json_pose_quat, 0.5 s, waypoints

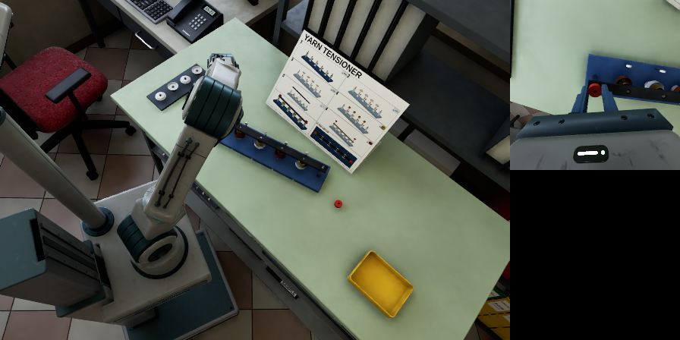R 398 340 99, 0 0 -100, 77 -64 0, 24. Base. Camera 145 -299 1040, 25 38 -89, 90 -42 7
{"arm": {"position": [0.398, 0.340, 0.099], "rotation": [0.001, 0.904, 0.427, -0.001], "gripper": 0.024}, "base": [0.000, 0.000, 0.000]}

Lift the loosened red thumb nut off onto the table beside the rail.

{"arm": {"position": [0.397, 0.340, 0.099], "rotation": [-0.003, 0.879, 0.477, -0.003], "gripper": 0.039}}
